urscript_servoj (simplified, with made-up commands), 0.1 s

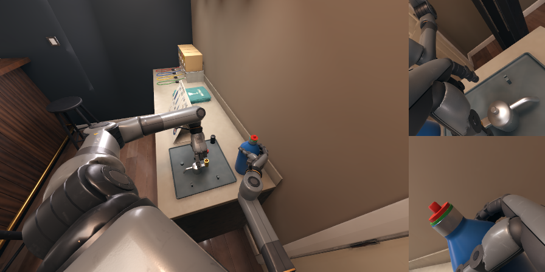R joints 15 2 -46 76 -70 -38 169, 608 114 177, 65 73 -21, 75 -67 1, 83, tips 23 -10 123, 27 84 125, 6 93 124, -17 92 121. L joints 24 69 -32 98 108 -92 -99, 438 323 119, -1 -1 -100, 57 82 -1, 68, tips 17 11 122, 29 -103 124, 6 -43 75, -13 -40 67. Torso joints 792. Base. Head 36 44. Camera 111 47 691, 58 42 -70, 58 -81 0
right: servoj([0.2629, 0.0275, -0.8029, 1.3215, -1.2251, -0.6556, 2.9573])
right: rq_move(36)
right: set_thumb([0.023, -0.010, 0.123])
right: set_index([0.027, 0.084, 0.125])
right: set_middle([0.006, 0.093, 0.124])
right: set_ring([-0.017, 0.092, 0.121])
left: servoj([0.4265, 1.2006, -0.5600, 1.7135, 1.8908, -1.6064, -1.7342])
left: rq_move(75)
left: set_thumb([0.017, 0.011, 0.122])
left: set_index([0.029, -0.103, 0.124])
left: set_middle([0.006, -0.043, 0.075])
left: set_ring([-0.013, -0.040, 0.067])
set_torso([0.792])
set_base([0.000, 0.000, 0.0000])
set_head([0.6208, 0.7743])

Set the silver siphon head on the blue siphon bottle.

right: servoj([0.2693, 0.0285, -0.8006, 1.2836, -1.2277, -0.6486, 2.9833])
right: rq_move(74)
right: set_thumb([0.019, 0.034, 0.125])
right: set_index([0.025, 0.058, 0.121])
right: set_middle([0.006, 0.079, 0.123])
right: set_ring([-0.016, 0.085, 0.121])
left: servoj([0.4229, 1.1938, -0.5687, 1.7113, 1.8787, -1.6093, -1.7595])
left: set_thumb([0.017, 0.011, 0.123])
left: set_middle([0.006, -0.044, 0.074])
set_torso([0.791])
set_base([0.000, 0.000, 0.0002])
set_head([0.6196, 0.7742])
